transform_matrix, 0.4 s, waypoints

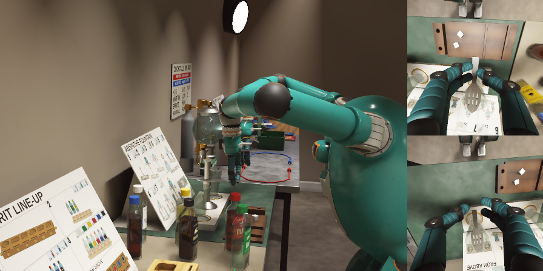R 423 -102 167, -8 9 -99, 3 100 9, 20, tips 0 -19 145, 12 18 147, -12 18 147. L 436 146 159, -6 -8 -99, 0 100 -8, 5, tips 0 11 145, 12 -11 146, -12 -11 146. Base. Camera 252 1646 555, 18 -97 -17, -98 -19 3
right matrix: -0.996 0.031 -0.082 0.423 0.024 0.996 0.090 -0.102 0.085 0.087 -0.993 0.167; gripper: 0.020; thumb: 0.000 -0.019 0.145; index: 0.012 0.018 0.147; middle: -0.012 0.018 0.147
left matrix: -0.998 -0.004 -0.064 0.436 0.001 0.997 -0.077 0.146 0.064 -0.077 -0.995 0.159; gripper: 0.005; thumb: 0.000 0.011 0.145; index: 0.012 -0.011 0.146; middle: -0.012 -0.011 0.146
base: 0.000 0.000 0.000

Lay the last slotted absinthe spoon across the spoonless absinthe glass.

right matrix: -0.996 0.031 -0.083 0.423 0.024 0.996 0.089 -0.102 0.085 0.087 -0.993 0.167
left matrix: -0.998 -0.011 -0.060 0.468 -0.007 0.997 -0.078 0.148 0.060 -0.078 -0.995 0.150; gripper: 0.000; thumb: 0.000 -0.006 0.136; index: 0.012 0.002 0.140; middle: -0.012 0.002 0.140
